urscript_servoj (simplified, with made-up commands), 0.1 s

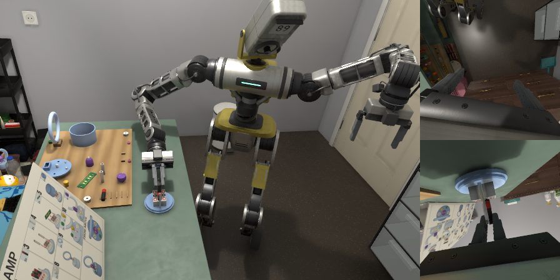R joints -4 57 -20 119 -163 19 34, 482 -235 83, 87 39 -31, -41 91 0, 13. L joints -3 123 16 100 124 -95 17, 357 401 333, 0 0 -100, 0 100 0, 110. Torso joints 349. Base. Camera 1208 40 798, -82 -13 -56, -22 97 9
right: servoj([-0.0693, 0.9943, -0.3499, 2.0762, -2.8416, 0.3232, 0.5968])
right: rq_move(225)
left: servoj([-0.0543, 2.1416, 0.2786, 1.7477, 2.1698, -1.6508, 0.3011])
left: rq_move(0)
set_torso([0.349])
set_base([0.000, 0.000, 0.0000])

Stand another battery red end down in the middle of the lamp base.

right: servoj([-0.0907, 0.9539, -0.3270, 2.0574, -2.7988, 0.3126, 0.5113])
right: rq_move(255)
left: servoj([-0.0541, 2.1402, 0.2774, 1.7496, 2.1686, -1.6494, 0.3018])
set_base([0.000, 0.000, -0.0002])
